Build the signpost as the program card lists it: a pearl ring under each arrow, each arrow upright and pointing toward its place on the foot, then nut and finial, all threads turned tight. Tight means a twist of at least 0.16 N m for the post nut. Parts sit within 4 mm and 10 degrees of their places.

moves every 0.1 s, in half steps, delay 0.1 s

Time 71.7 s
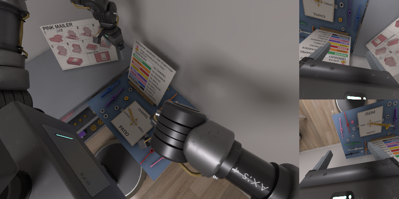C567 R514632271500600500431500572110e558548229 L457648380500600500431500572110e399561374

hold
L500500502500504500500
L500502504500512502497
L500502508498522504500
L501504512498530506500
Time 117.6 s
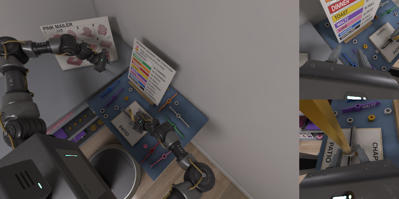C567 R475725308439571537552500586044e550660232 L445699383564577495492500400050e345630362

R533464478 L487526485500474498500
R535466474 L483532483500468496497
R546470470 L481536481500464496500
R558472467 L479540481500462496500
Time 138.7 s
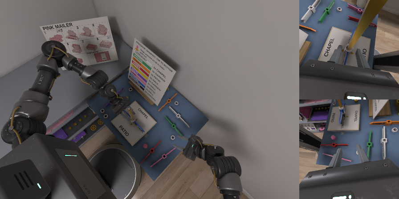C567 R538702273439570537552500586044e567636186 L473712312553571454434500425043e382641370

L510472575
L518472585
L522474585e496472502
L520476577
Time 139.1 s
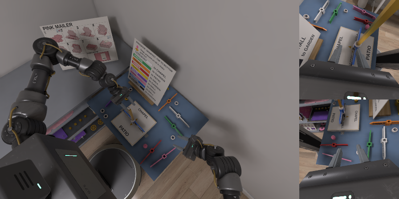C567 R538702273439571537552500586044e567636186 L475706327553571453434500425043e378636370

L515482559
L510488541
L505494520
hold
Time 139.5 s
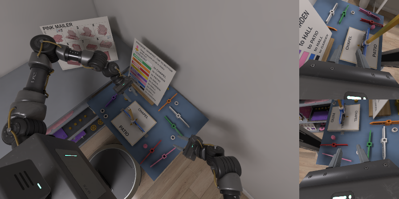C567 R538702273439570537552500586044e567636186 L477702339553571453434500425043e379634370

hold
L500500500
hold
B500500496
B500500484
B500500467
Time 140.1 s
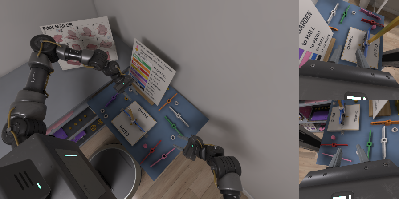C567 R539702273440571537552500585044e567636184 L478702339553571453434500425043e382634370

R502500496 B500500451
L504498496 B500500438
R502500494 L504498496 B500500431
B500500429
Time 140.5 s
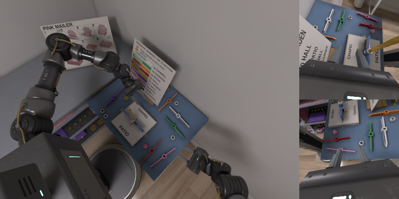C567 R546702253446571546564500577044e559636159 L496702328545571446423500436043e408634374

B500500433
B500500441
B500500452
B500500467
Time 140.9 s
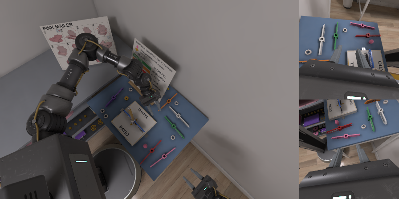C567 R551702228455570555578500563044e547636134 L515702310534571438413500451043e436634372

R500500504 L498500502 B500500485
R498500506 L496500504
hold
hold
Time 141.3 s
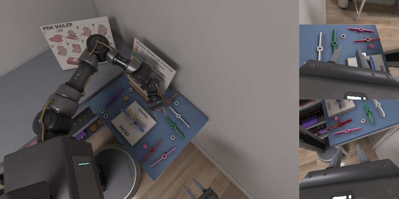C567 R551702223458570557580500560044e545636131 L519702306532571437411500455043e440634372

L500500500
R502500498
hold
hold
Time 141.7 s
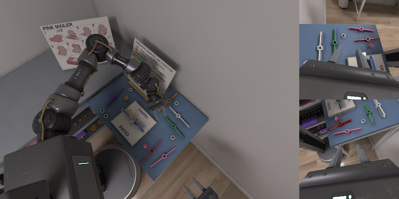C567 R551702223458570557580500560044e545636131 L519702306532571437411500455043e439634372

L500500500
hold
hold
R496504504498508500500
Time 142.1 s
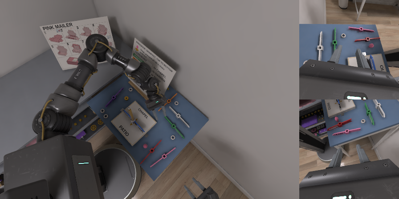C567 R551702223458570557580500560044e545636131 L519702307532571437411500455043e439634372

R490508507496516498497
R481512513496524498500
R477514519494532498500
R475518523494536498500
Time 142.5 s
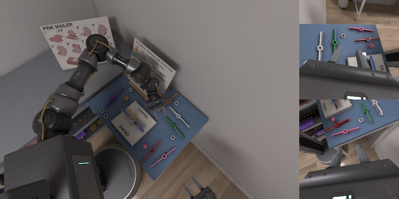C567 R548704225466573560587500549041e544639127 L519702307532571437411500455043e439634372

R473518527494538496500
R473520525492540498500
R473520523492540498497
R473520523492538498500
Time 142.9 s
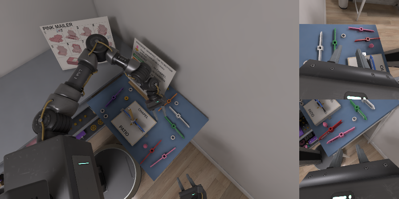C567 R543708230484576563597501524038e543643126 L519702307532571437411500455043e439634372

R473520523492538500500
R473520523492538500500
R471522522492538500497
R471520522492538502500e521494563
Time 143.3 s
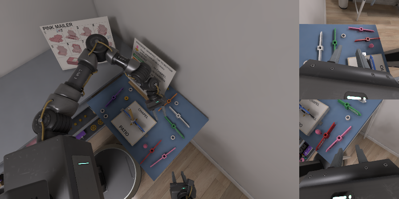C567 R537713234502580560600500497035e546645134 L519702307532571437411500455043e440634372

R471520520490540501500e524492579
R473518521490540501500e521488595
R471520520492538502497e519486603
R471520520492538504500
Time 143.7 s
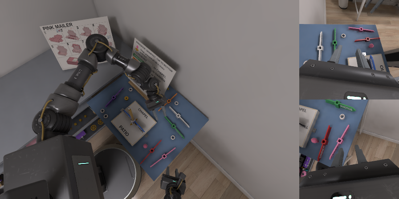C567 R531717239516583553595500470032e550643152 L519702307532571437411500455043e439634372

R469520520492540506500
R469520520492540506500
R471520518492540504497
R469520518492540504500e472454651
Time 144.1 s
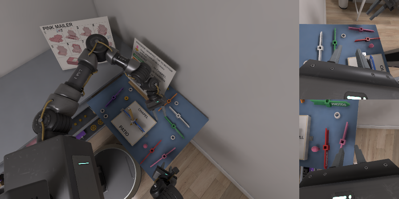C567 R525721243526587542584501445029e549639178 L519702307532571437411500455043e439634372

R469518518494540506500e460442644
R471516518494538506500e455452622
R471518514496534506500e454470604
R479514511496528504500e462480576
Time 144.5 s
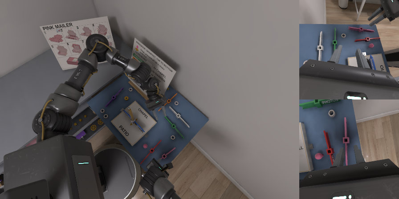C567 R519725247533589530566501425029e540630204 L519702307532571437411500455043e440634372

R486510507496520504500
R492504504
hold
hold
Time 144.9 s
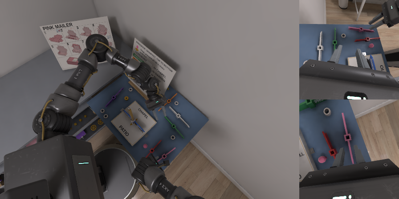C567 R516726248535591524557500418029e537628210 L519702307532571437411500455043e439634372

hold
R500516500
R500530500
R500540500
